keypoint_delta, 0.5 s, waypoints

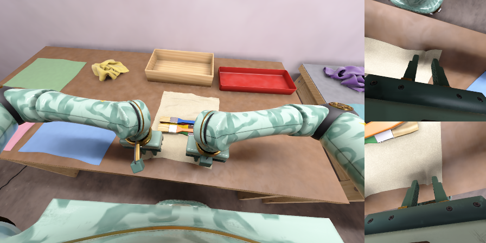R 69 447 134, 0 100 1, 98 0 -18, 30. L -116 448 161, 0 100 0, -100 0 10, 29. Base. Camera 480, 0 84 54, 100 0 0

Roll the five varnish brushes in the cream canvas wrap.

R499521496499500501499500499 L499520494 B500500500
